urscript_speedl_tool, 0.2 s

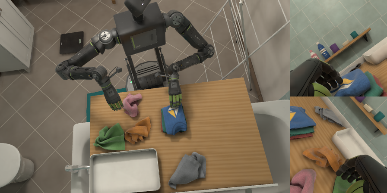R -294 1223 475, 0 100 -1, 46 -1 -89, 60, tips 15 9 124, 21 84 125, 4 84 125, -13 85 122, -28 87 109. L 22 1322 478, -1 69 -73, -1 73 69, 35, tips 15 -22 125, 21 -72 125, 4 -72 125, -13 -73 122, -28 -74 109. Base. Camera 2248, -10 92 38, 99 11 0

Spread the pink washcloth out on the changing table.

speedl(in_tool([0.000, 0.000, 0.000, 0.00, 0.00, 0.00]), a=5) # right
rq_move(96) # right
set_thumb([0.000, 0.000, 0.000]) # right
set_index([0.000, 0.000, 0.000]) # right
set_middle([0.000, 0.000, 0.000]) # right
set_ring([0.000, 0.000, 0.000]) # right
set_little([0.000, 0.000, 0.000]) # right
speedl(in_tool([0.002, 0.027, -0.045, -0.08, 0.00, 0.00]), a=5) # left
rq_move(162) # left
set_thumb([0.000, 0.000, 0.000]) # left
set_index([0.000, 0.000, 0.000]) # left
set_middle([0.000, 0.000, 0.000]) # left
set_ring([0.000, 0.000, 0.000]) # left
set_little([0.000, 0.000, 0.000]) # left
set_base([0.000, 0.000, 0.00])
